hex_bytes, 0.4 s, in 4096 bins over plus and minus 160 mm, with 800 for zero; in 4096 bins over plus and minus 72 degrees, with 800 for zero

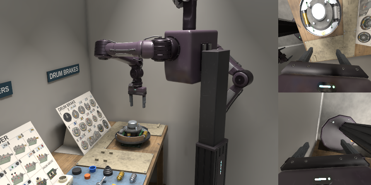R 447 775 1502, 1 100 1, 3 1 -100, 110. L -18 449 1504, 1 100 -1, -87 1 49, 80. Base. Camera 1502, 0 24 97, 100 2 0

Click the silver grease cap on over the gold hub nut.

80080080080080080000077C81C81A7F88097FF45C800800800
